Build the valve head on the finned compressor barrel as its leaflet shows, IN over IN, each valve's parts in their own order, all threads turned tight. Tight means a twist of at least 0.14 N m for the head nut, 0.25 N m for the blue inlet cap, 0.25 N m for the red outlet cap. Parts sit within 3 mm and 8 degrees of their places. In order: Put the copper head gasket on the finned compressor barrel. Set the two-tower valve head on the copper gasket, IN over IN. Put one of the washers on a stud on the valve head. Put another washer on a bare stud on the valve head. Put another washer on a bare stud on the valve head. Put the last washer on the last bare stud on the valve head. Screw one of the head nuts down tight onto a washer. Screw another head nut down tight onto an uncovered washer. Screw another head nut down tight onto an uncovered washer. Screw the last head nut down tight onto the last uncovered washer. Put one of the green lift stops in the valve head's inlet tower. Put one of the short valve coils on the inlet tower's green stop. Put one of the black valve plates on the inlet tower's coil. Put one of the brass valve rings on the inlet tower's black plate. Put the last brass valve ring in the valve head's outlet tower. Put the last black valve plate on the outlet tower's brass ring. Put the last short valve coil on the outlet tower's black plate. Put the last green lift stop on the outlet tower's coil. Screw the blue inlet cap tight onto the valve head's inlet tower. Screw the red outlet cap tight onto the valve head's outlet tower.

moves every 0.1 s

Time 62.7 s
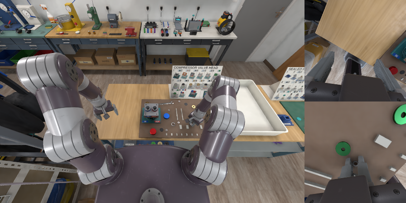C555 R577710344501600500559499419016e571585328 L427663336500600500593500536094e438544302 E500555

hold
hold
R500500499500500500496
hold
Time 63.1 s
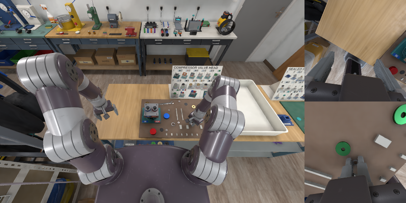C555 R577710344501600500559499419014e571585328 L427663336500600500593500536094e438544302 E500555

hold
hold
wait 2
R496490500
R490480500500499500500
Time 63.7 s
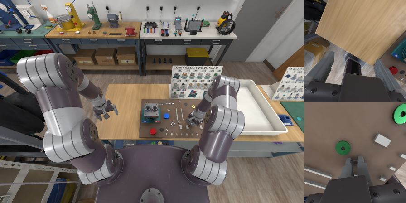C555 R576709344501600500559499419014e570583328 L427663336500600500593500536094e438544302 E500555

R478474501500495500500
R465472502500490500500
R456474503500486500500
R452478504500484501500
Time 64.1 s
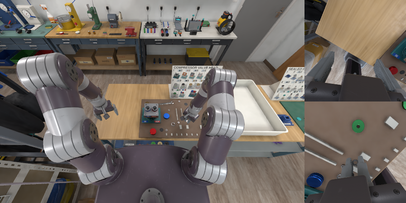C555 R562697345501600500570499428014e558572326 L427663336500600500593500536094e438544302 E500555

R452480504499483501500
R454481504499482501500
R455482504500482501500
R455483503500482501500
